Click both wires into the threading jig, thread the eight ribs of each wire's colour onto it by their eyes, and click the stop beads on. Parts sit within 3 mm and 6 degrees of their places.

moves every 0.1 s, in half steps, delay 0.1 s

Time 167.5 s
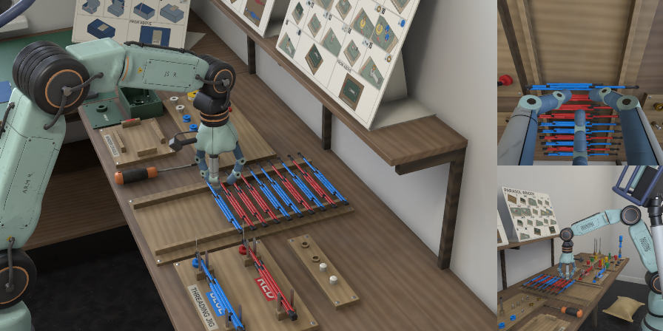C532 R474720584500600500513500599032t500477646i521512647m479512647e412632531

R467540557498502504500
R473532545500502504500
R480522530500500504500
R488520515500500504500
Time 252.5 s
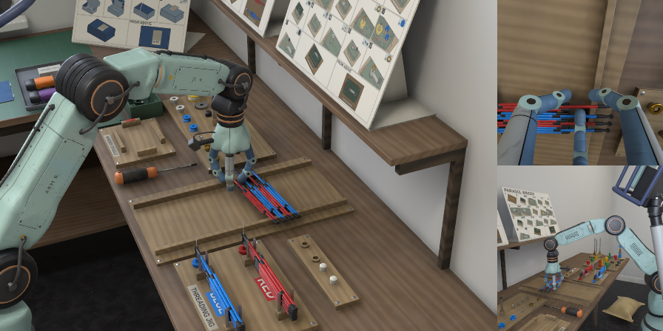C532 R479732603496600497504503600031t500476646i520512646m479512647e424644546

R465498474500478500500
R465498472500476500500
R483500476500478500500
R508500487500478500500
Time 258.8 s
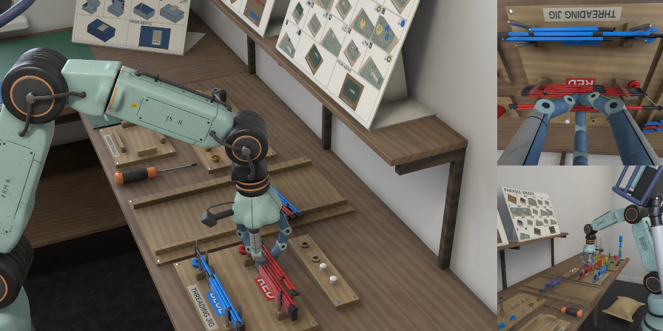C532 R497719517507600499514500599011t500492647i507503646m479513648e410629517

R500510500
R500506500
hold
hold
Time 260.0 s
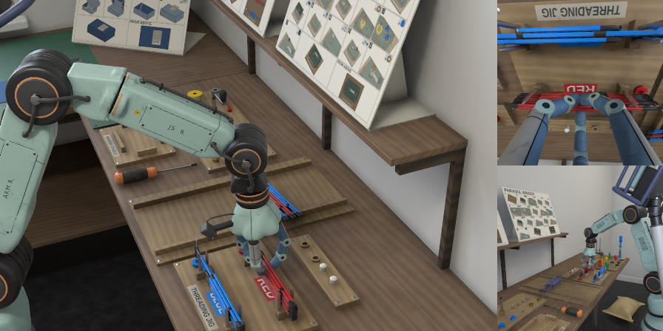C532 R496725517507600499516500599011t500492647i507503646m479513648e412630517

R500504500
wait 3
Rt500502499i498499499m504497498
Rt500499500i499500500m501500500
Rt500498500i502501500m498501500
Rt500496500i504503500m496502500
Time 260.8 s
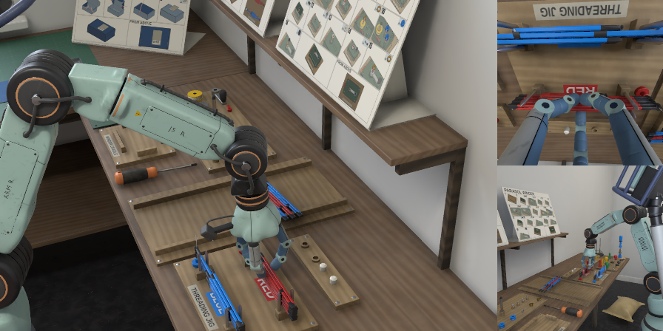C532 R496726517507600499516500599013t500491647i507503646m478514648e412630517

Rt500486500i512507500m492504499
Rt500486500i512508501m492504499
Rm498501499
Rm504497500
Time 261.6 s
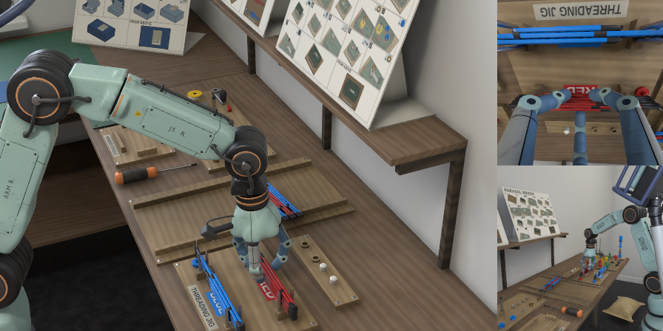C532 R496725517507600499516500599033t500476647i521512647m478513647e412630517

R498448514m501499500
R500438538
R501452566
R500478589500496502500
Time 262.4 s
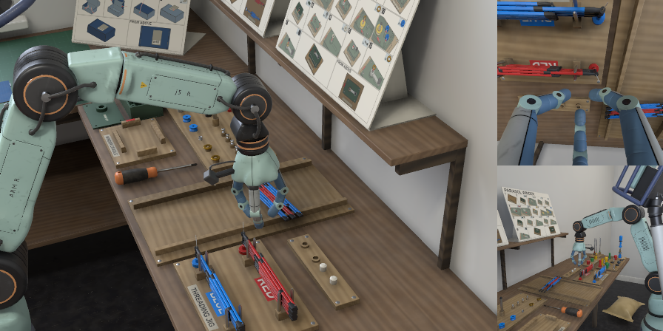C532 R496713544505600499511501599032t500476647i521512647m479512647e411630521

R500502605502492502500
R500502607502492502500
R498502604502494504500
R500504605502494504500
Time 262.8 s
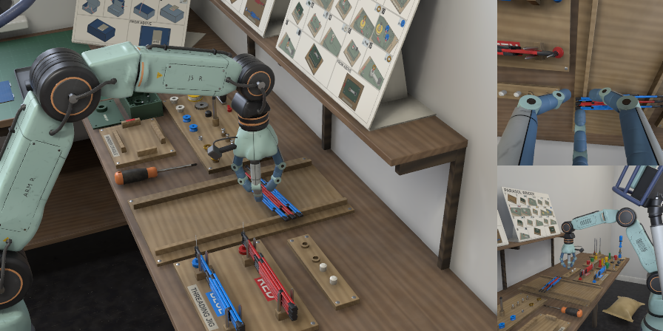C532 R496713567503600499506501600032t500476647i521512647m479512647e417634527

R501514599502494502500
R498528586502492502500
R499534566502494502500
R501528546
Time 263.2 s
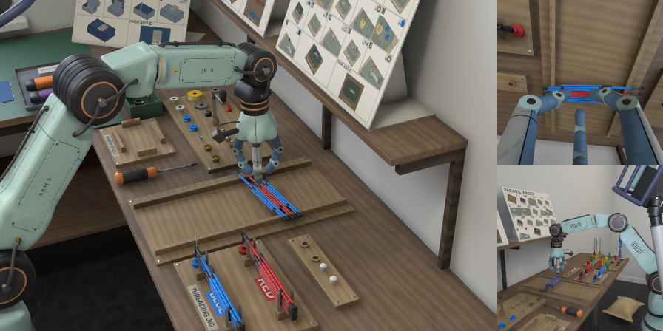C532 R495716585501600499501501600032t500476647i521512647m479512647e424641537

R501518526
R499508510
hold
hold
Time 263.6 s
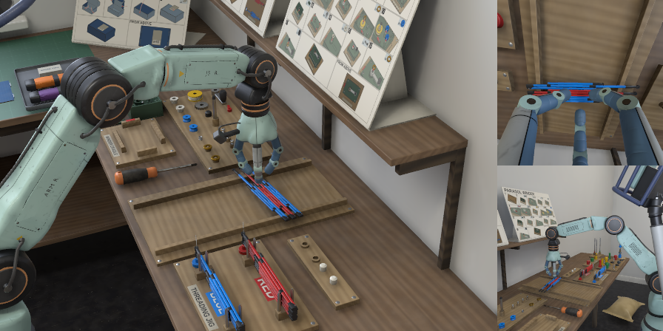C532 R495720592500600499500501600032t500476647i521512647m479512647e427644541

hold
R486514517500500502500
R470526535500500504500
R459536546498500504500
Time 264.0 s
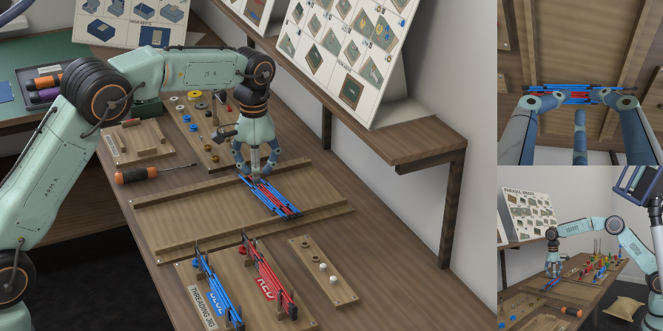C532 R493722594499600499500501600032t500476647i521512647m479512647e427644541

R454536547498502504500
R461530540498502504500
R475524529500500504500
R488520513
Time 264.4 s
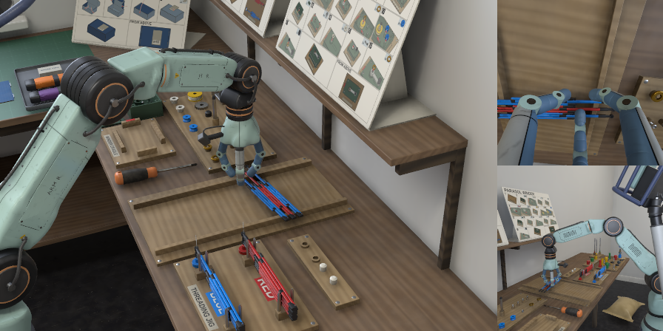C532 R484729604497600497501503600032t500476647i521512647m479512647e426646546

R496518504500500502500
R496510498
R493504495500498500500
R479500486500490500500
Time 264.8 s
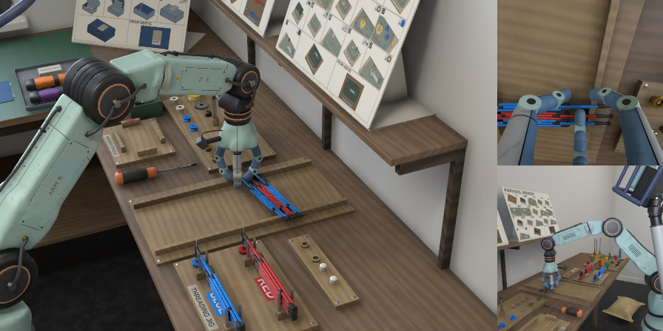C532 R483732604496600497501503600032t500476647i521512647m479512647e426647548

R466500476500482500500
R465498470500478500500
R473498471500478500500
R496500481500478500500
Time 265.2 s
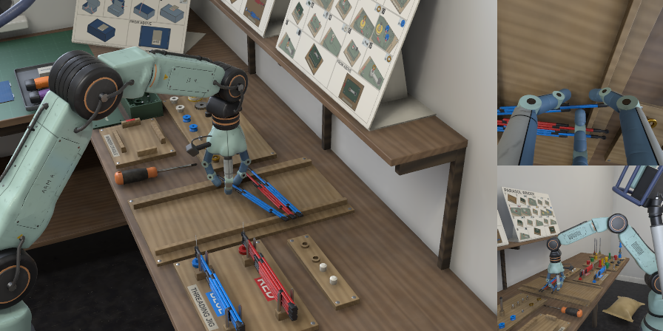C532 R477732600496600497489503599032t500476647i521512647m479512647e422642543

R519500490500480500500
R534506484502488496500
R538510470507496493500
R543508459
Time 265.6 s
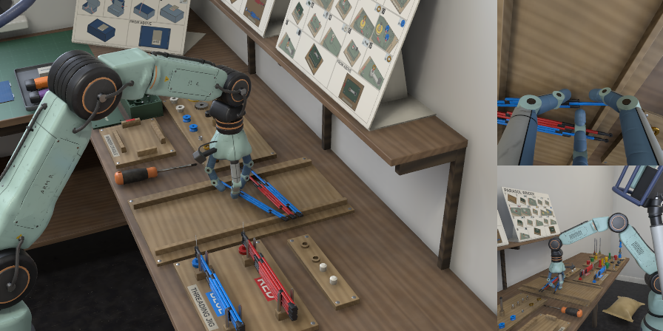C532 R481733595499600498476502597032t500476647i521512647m479512647e422641542

R543504455
R529502471
R509500489
R500500498
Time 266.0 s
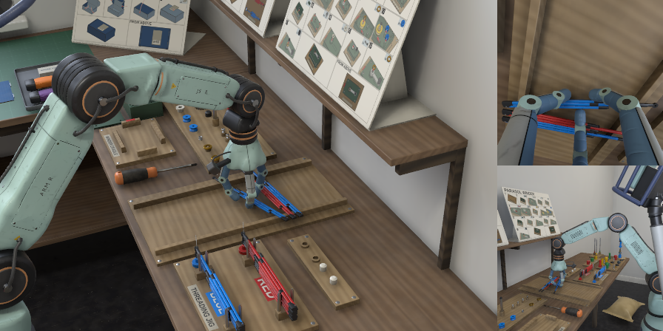C532 R488734588500600500476500597032t500476647i521512647m479512647e424641538

hold
Rt500506500i496497500m505497500
hold
Rt500506500i495497500m505497500
Rt500506500i495498500m501499500
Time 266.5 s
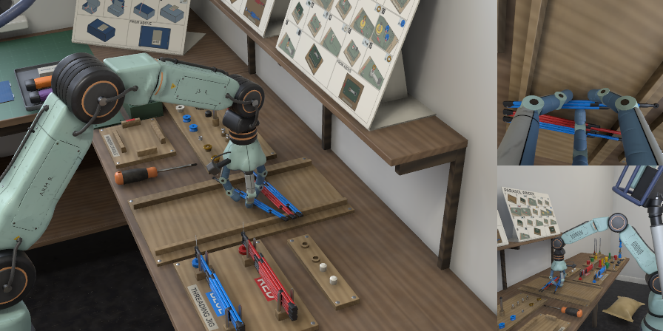C532 R488734588500600500476500597027t500479647i519511647m481511647e424641538

Rt500507499i495498500
Rt500507499i500500499m501499499
Rt500507499
Rt500503498i496498498m507496497
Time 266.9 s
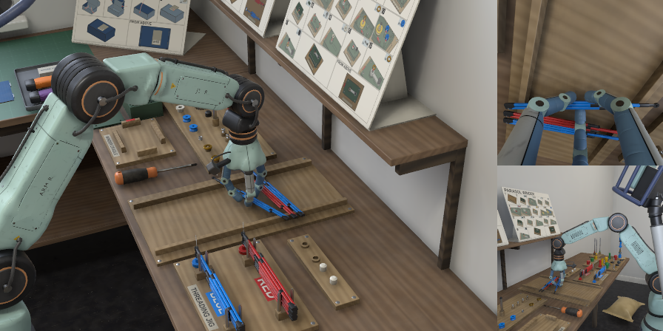C532 R488734588500600500476500597020t500485647i514508647m481511648e424641538

R500498500t500504497i492496497m511493495
R500486500t500503498
R500470498t500504498i495499498m509494496
R500448498i496501499m508494496
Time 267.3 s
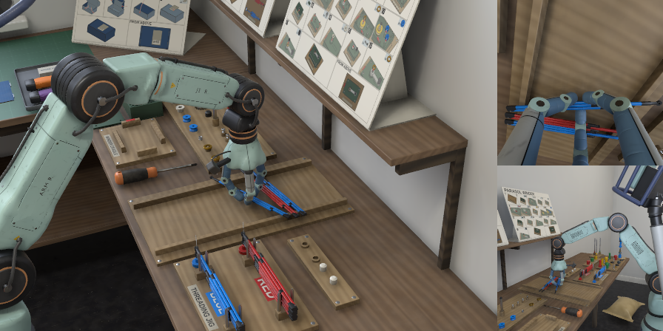C532 R488733588500600500476500597016t500487646i512505645m482511647e423641538

R499430492
R493422469500506498500
R489428440500512498500
R485454416500514498500i495502499m508493496
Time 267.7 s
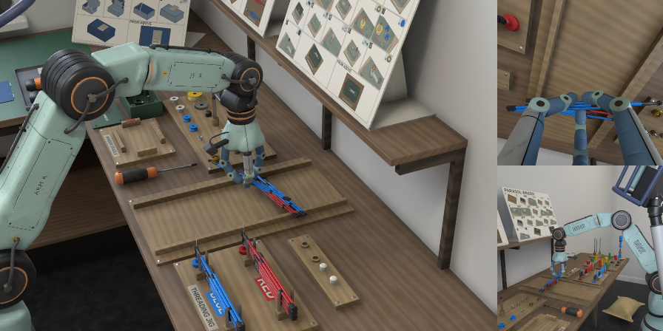C532 R487719585501600500478500597016t500487646i512505645m482511647e419637534

R483484399500514500500
R482496393500514500500
R480498391500514498500
R478498391500514498500
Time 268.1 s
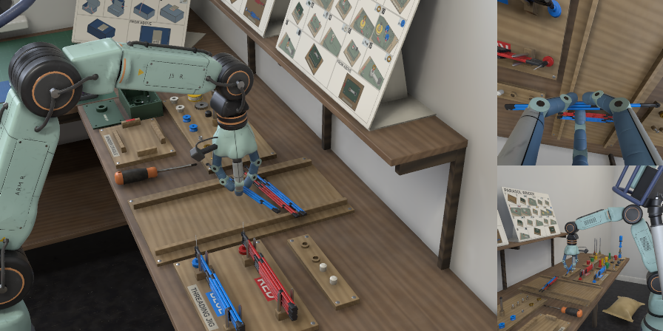C532 R484713564502600501488499599016t500487646i511506645m481511648e409629524

R480498391500516498500
R482498393500516498500
R482500393500514500500
R480504391498514500500
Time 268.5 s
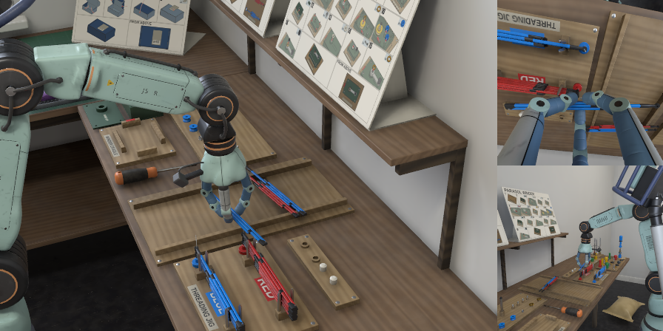C532 R480713541504600502500498600016t500487646i511506645m481511648e397625517

R482508393498514498500
R483514405498514498500
R485518420498514500500
R490516443498508500500t499503499i496502499m509492496
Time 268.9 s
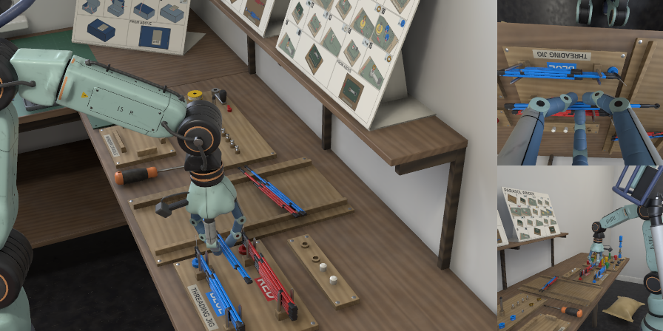C532 R476714520505600503509497600016t500487646i511506645m481511648e391623517

R496512463
R498508482t500504498i496498498m510495496
hold
hold
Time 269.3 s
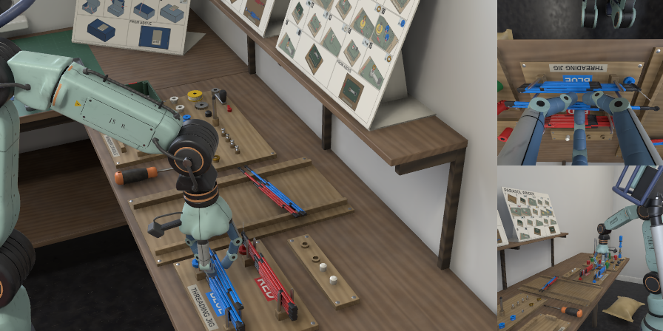C532 R474717509506600502514497599016t500487646i511506645m481510648e391623518

hold
R502498496
R503498494502500500500
R502500496t500503499i496501499m508493496
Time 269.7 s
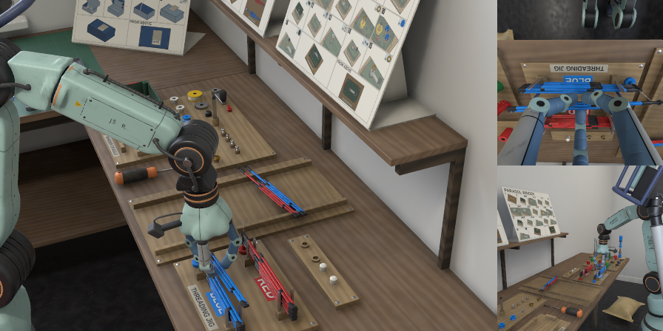C532 R475717509506600502514498599015t500488646i511504645m482512648e391623518

R500500498
hold
hold
R502502500
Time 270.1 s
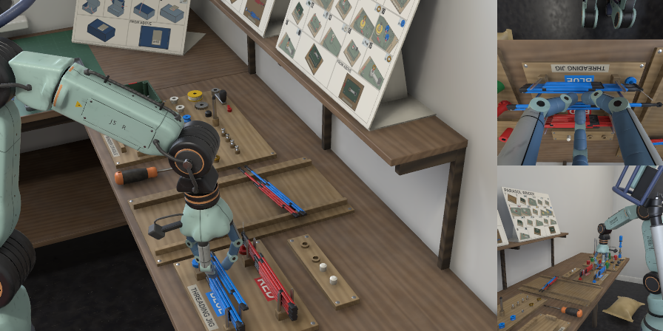C532 R475717508506600503514497599015t500487646i511504645m481511648e391624518

R502504502
R502506502498500500500
R500508500i495502499
R500508500
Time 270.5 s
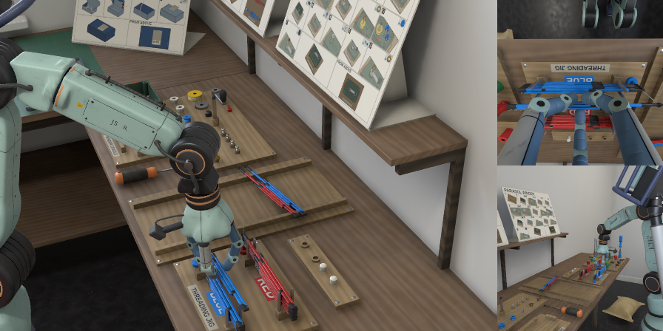C532 R475718508506600502514497599015t500487646i511504645m481511648e392624518

R500508500
R500510500
R500510500
R500506500
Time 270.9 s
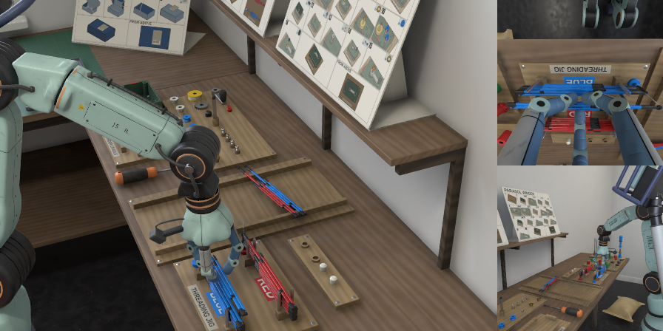C532 R475720508506600502514497599015t500487646i510505645m481511648e392624517

hold
hold
R500494500
R500486500
hold
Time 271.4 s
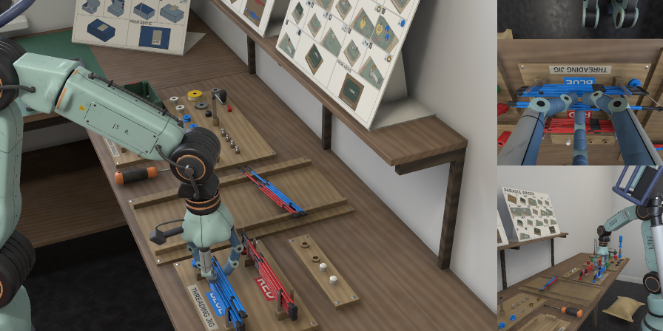C532 R475720508506600502514497599015t500487646i510505645m481511648e392624517

R500496500
hold
hold
R500496500
R500494500
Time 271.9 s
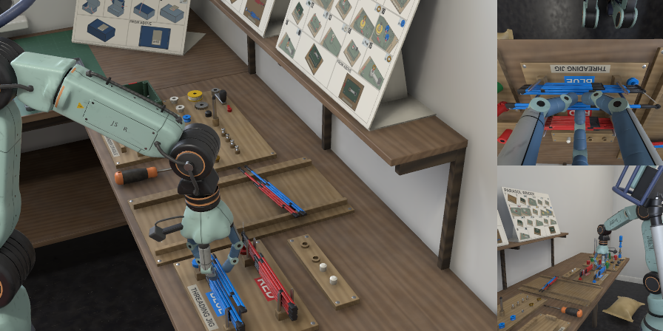C532 R475718508506600502514497599015t500487646i510505645m481511648e392624518

R496498498
R492500497
R494502497502500500500
hold
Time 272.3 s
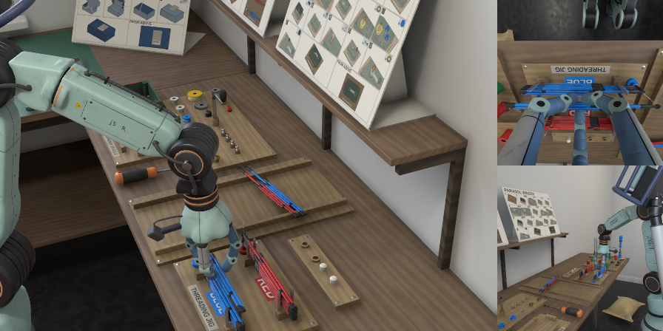C532 R474718508506600502514497599015t500487646i510505645m481511648e391623518

R500506500
R500508500
R500510500
R500510500
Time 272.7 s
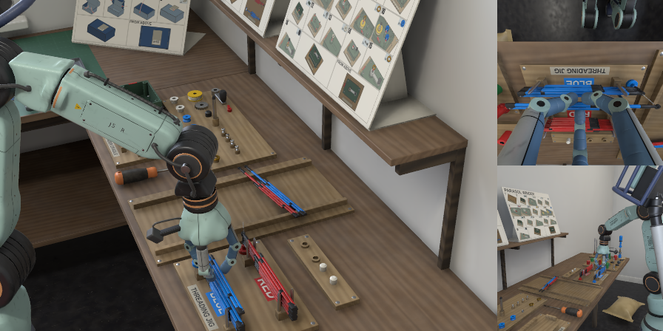C532 R474719508506600503514497599015t500487646i510505645m481511648e391624518

R500508500
hold
hold
hold
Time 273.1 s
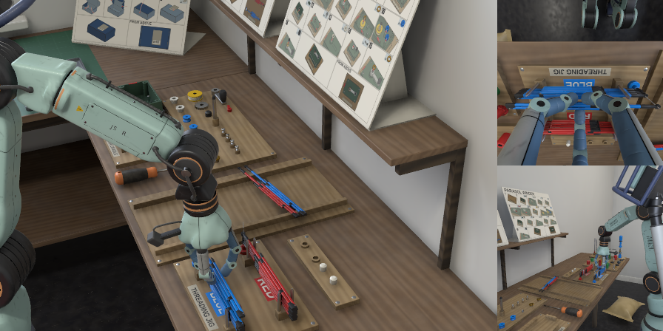C532 R474721508506600503514497599015t500487646i510505645m481511648e392624518

R498500500
R498502500498502500500
R498510500
R500516500
R500518500
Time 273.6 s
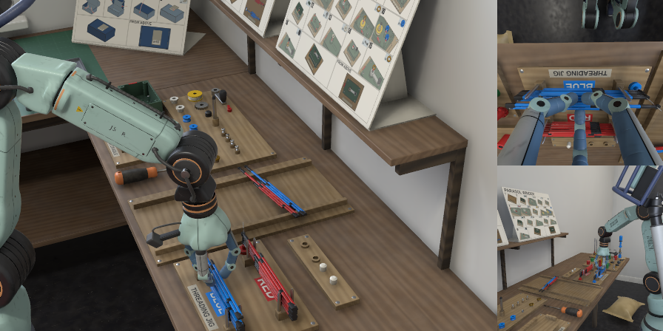C532 R474722508506600502515497599015t500487646i510505645m481511648e392624518

R500518500
R500514500
R500510500
hold
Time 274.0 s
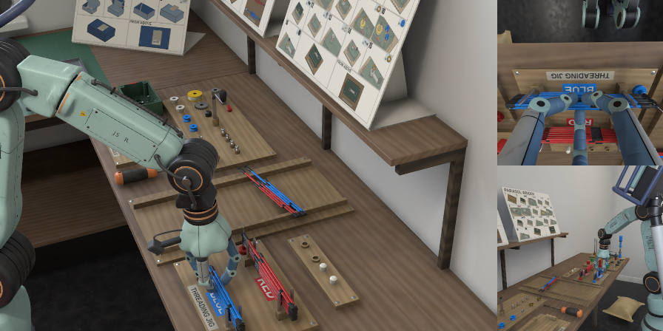C532 R474725508506600502515497599015t500487646i510505645m481511648e393624517

hold
hold
Rt500501499i498501499m505497498
Rt500501500i499500500m501500500
Rt500498500i502501500m498501500
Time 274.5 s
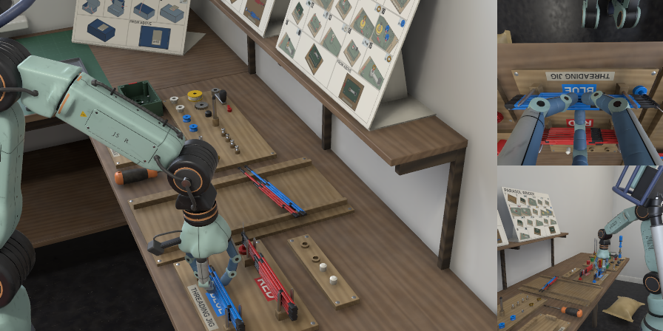C532 R474726508506600502515497599015t500487646i510505645m480511648e394624517

Rt500496500i504502500m497502500
Rt500489500i509506500m494503499
Ri508506501m496503499
Rm500500499
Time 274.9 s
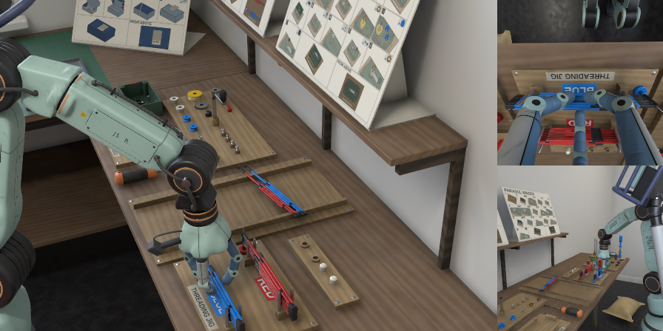C532 R474726508506600502515497599024t500482646i514507645m477513648e394624517

Ri503502501m503498499
hold
Rm503499500
R500486500
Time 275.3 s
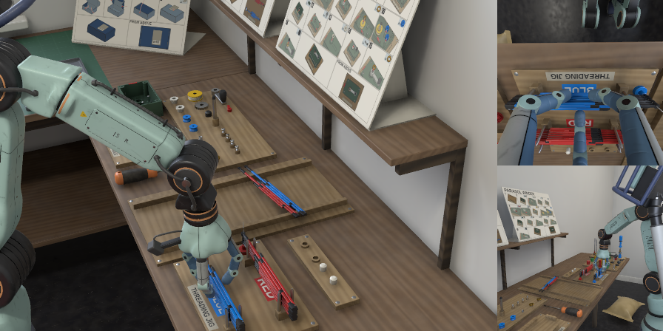C532 R474726508506600502515497599032t500476646i520511646m478512647e394624517

R500464500
R504446515
R512440540
R521452567500498500500
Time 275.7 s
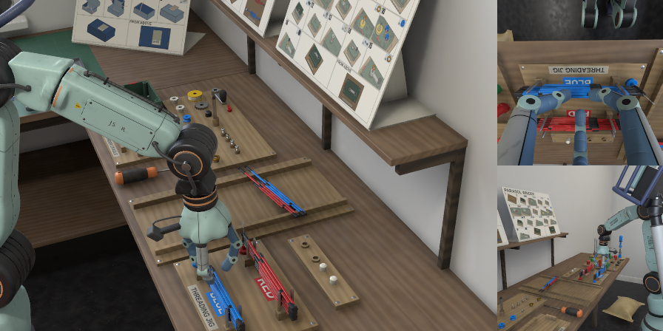C532 R474717510506600502515497599032t500476646i520511646m479512647e391623518

R528478590500494502500
R533496602500492502500
R534502607502494502500
R532502606502494502500
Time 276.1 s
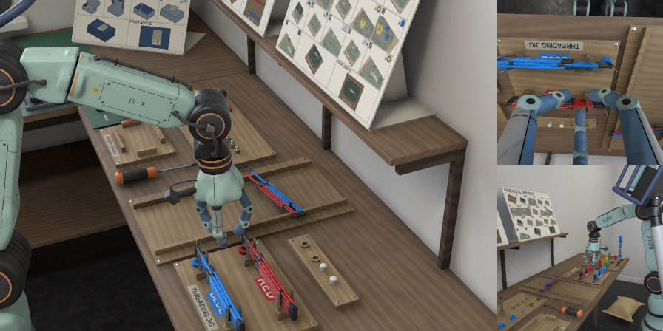C532 R480712530505600501511499599031t500476646i520511646m479512647e394624517

R532502606500492502500
R532504606502492502500
R532504606502492502500
R532502604502492502500
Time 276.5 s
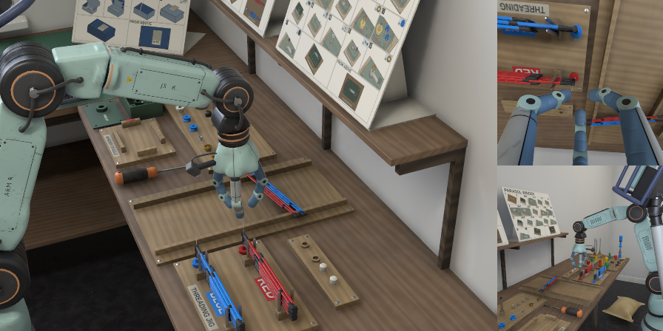C532 R487712553503600500505500600031t500476646i520511646m479512647e406628521

R532502604500494500500
R532504606500494500500
R532506604502492502500
R531514596502492502500
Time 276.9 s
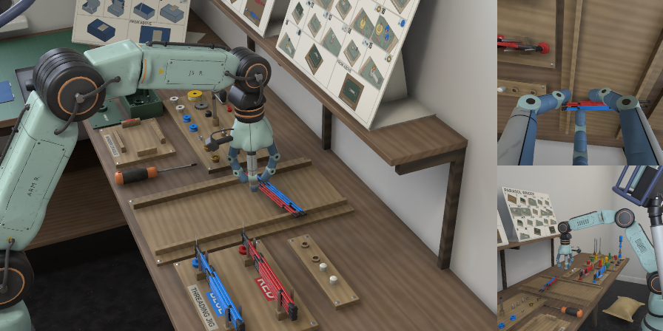C532 R493713573502600499501501600031t500476646i520511646m479512647e418635530

R528528588500494502500
R521534567500496500500
R515530546
R509518527502498498500
